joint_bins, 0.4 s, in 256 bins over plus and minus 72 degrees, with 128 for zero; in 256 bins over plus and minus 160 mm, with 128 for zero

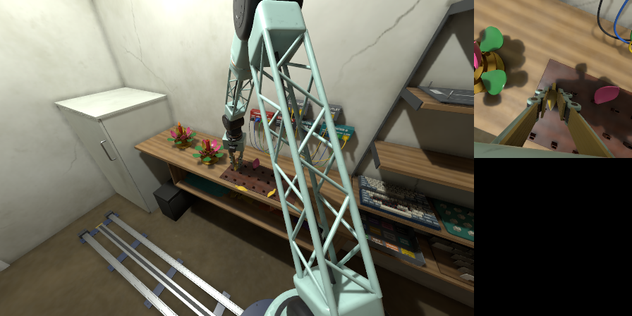R joints 4 39 109 -17 22 45, 820 -90 35, 18 -12 -98, -56 -83 0, 24. Torso joints 18. Base. Head -20 37. Camera 62 181 682, 75 -27 -60, -34 -94 0

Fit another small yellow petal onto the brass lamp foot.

128 125 126 132 133 126 31 128 128 128 128 128 128
